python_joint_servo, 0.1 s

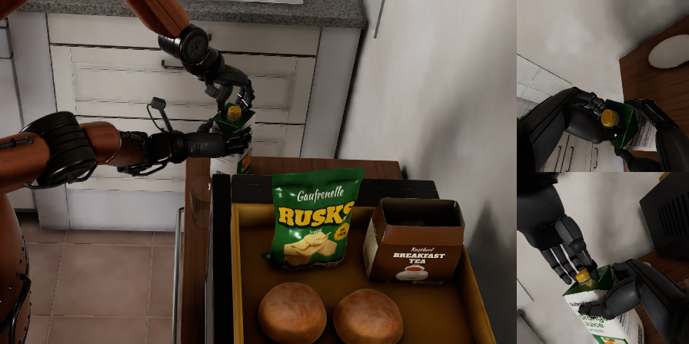R joints -35 107 16 50 18 -61 37, 557 346 1024, 55 81 -19, 83 -54 12, 59, tips 17 4 105, 17 76 105, 2 75 105, -9 75 102. L joints -5 45 -33 101 25 -5 -11, 561 356 1060, 4 -4 -100, -86 -52 -2, 36, tips 18 -13 105, 18 -62 105, 3 -62 106, -11 -62 102. Torso joints 292. Camera 463 -847 2019, 10 73 -68, 99 -5 9
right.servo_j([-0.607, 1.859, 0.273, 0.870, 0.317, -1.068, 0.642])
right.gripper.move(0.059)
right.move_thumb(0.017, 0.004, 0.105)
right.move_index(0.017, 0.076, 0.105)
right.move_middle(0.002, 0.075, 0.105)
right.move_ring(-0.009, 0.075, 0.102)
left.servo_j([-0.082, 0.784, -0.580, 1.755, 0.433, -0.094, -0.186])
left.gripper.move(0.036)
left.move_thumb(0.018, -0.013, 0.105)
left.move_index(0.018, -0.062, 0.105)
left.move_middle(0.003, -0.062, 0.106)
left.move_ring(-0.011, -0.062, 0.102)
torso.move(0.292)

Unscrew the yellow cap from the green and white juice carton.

right.servo_j([-0.609, 1.869, 0.277, 0.858, 0.322, -1.053, 0.639])
right.gripper.move(0.043)
right.move_thumb(0.017, 0.047, 0.094)
right.move_index(0.016, 0.051, 0.102)
right.move_middle(0.003, 0.060, 0.103)
right.move_ring(-0.009, 0.069, 0.102)
left.servo_j([-0.051, 0.776, -0.547, 1.753, 0.414, -0.099, -0.193])
left.gripper.move(0.035)
left.move_thumb(0.014, -0.015, 0.105)
left.move_middle(0.004, -0.062, 0.106)
